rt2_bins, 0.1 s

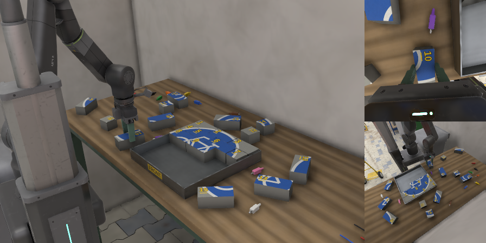R 135 -337 891, 0 0 -100, -100 6 0, 48. Camera -1097 134 1555, 79 -44 -43, -52 -85 -7

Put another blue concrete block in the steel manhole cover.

0 128 128 135 128 128 128 167
